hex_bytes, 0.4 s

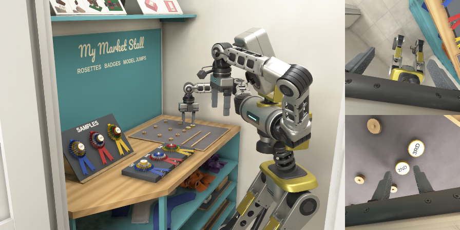R 93 626 2027, 0 100 0, 98 0 20, 45. L 177 342 1289, 0 100 0, -24 0 97, 110. Base. Camera 1533, 0 27 96, 100 0 0

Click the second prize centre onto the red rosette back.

80980290D800800800980800800800800800800000800800800
